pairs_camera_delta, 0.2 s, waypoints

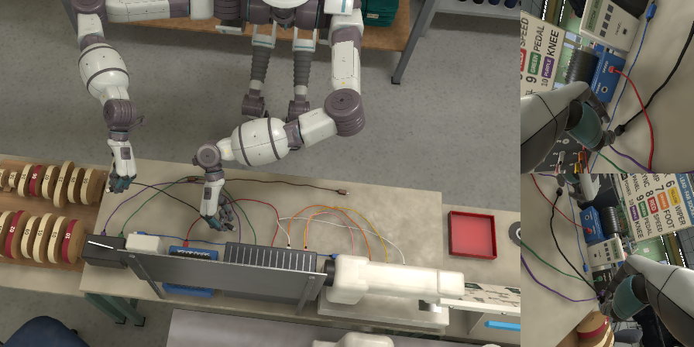R -479 40 1766, -49 65 58, 46 76 -46, 2, tips 20 42 154, 24 74 155, 9 55 83. L -115 165 1808, 48 63 61, 40 -78 48, 8, tips 22 -38 153, 24 -79 155, 9 -54 93. Base. Camera 1757, 1 -42 -91

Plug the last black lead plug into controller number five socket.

R: position x=+0 y=+1 z=+0 rotation rx=+0.0 ry=+0.5 rz=+0.1 grip=-2 thumb thumb_x=+1 thumb_y=+6 thumb_z=-1 index index_x=+0 index_y=-5 index_z=-1 middle middle_x=+0 middle_y=+0 middle_z=-1 | L: position x=+0 y=+6 z=+17 rotation rx=+0.4 ry=+1.7 rz=+3.6 grip=+1 thumb thumb_x=+0 thumb_y=+0 thumb_z=+0 middle middle_x=+0 middle_y=+0 middle_z=+0 | base forward=+0 left=+0 turn_left=+0.0
